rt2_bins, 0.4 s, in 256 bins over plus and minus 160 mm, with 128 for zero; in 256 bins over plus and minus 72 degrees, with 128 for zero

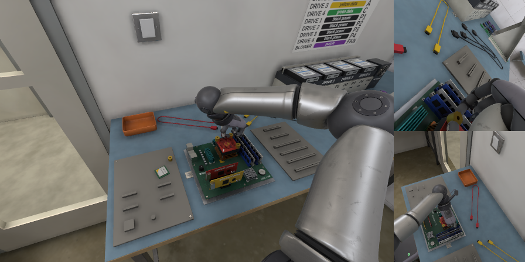R 438 -363 58, 0 0 -100, -17 -98 0, 5, tips 15 26 90, 15 49 91, 5 38 52, -9 36 47. Base. Head -30 42. Camera 123 -43 477, 64 -37 -67, -50 -87 0

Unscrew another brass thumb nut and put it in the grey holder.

0 130 129 127 128 128 214 255 128 128 128 128 128 128 128 128 128 128 128 128 128 128 128 128 128
